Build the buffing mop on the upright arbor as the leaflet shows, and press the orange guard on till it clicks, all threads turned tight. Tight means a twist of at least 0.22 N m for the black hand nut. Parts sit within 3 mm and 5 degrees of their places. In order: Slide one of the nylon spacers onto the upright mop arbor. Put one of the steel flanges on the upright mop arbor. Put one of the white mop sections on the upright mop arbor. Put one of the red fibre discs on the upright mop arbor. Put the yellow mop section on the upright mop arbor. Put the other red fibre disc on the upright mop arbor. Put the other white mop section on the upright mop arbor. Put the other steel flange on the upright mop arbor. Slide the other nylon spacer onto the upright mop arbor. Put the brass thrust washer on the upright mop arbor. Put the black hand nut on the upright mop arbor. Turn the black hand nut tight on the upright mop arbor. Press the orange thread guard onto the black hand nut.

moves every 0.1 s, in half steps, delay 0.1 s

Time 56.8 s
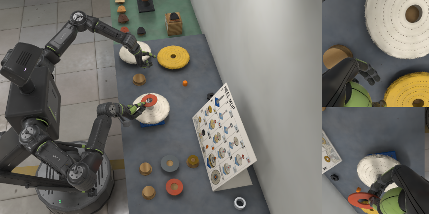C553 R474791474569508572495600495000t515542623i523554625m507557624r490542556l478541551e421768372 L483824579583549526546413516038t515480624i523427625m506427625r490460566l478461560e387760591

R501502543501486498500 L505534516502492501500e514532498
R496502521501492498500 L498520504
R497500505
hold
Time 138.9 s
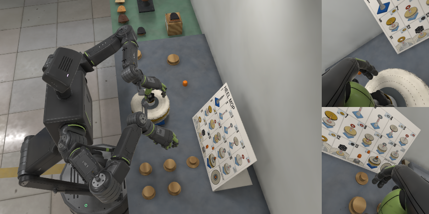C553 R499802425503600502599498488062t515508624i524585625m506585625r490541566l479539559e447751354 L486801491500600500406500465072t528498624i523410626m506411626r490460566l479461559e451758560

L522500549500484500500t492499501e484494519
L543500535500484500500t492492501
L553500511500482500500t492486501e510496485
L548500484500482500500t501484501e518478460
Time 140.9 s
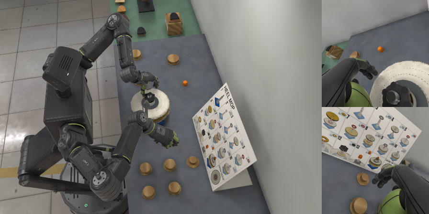C553 R499802426502600501599498488062t515508624i524585625m506585625r490541566l479539559e447751355 L480802500500600500432500427066t511492624i523410626m506411626r490460566l479461559e444737554

L506496465t504505501
L504498487498500499500t504504501
Lt501501500
hold
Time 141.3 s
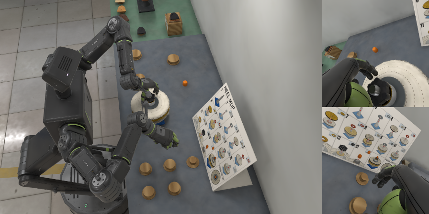C553 R499802425502600502599498488062t515508624i524585625m506585625r490541566l479539559e447751355 L481801491500600500432500427070t515495625i523410626m506411626r490460566l479461559e446734545

hold
hold
L497498501500494500500
L498498504500490500500
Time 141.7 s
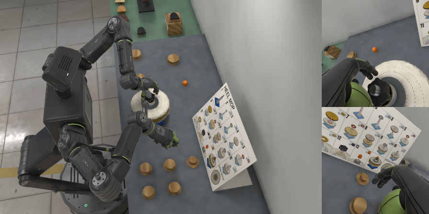C553 R499802425502600502599498488062t515508624i524585625m506585625r490541566l479539559e447751355 L481801492500600500432500427070t515495625i523410626m506411626r490460566l479461559e446734545

L498500504500488500500
L498498504500490500500t500495500i500505500m500506500
L497498501500494500500t500489500i500511500m500512500
L497498501t500489500i500511500m500512500
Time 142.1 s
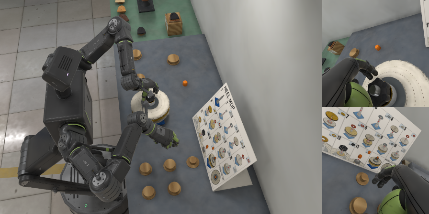C553 R499802425502600502599498488062t515508624i524585625m506585625r490541566l479539559e447751355 L481801492500600500438500422068t515495625i523411626m506411626r490460566l479461559e446734544

Lt500489500i500511500m500512500
Lt500492500i500505500m500506500
Lt500503500i500505500m500504500
Lt501494499i500504499m500505498
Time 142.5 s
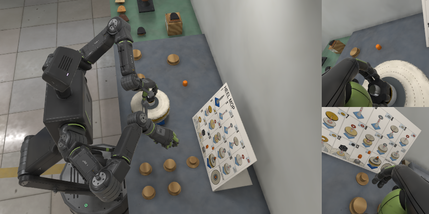C553 R499802425502600502599498488062t515508624i524585625m506585625r490541566l479539559e447751355 L481801492500600500439500421047t515486625i523424626m506425626r490460566l479461559e446734543

Lt502477495i499511498m500512496r500500498l500500498
Lt503460488i499517496m500518493r500500497
Lt504458486i498519495m499519493l500500497
L497498501500504500500t504457485i498522494m499522492r500500497
L499498502500522500500m499523492r500500497l501499498
L498498504500542500500l501499498
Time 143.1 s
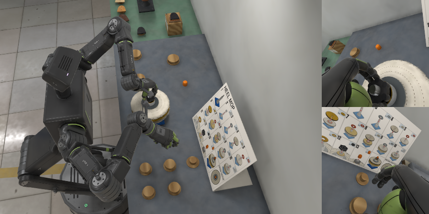C553 R499802425502600502599498488062t515508624i524585625m506585625r490541566l479539559e447751355 L481801492500600500438500422042t515483624i523425625m506426625r490460563l479460556e446734544

L499498502498552499500r500500497l501499498
L500498500498552499500t498458485i500523494m499519493l500500498
L499498497500546500500
L499498497501542498500t494458485r500499498l500500498e486506533
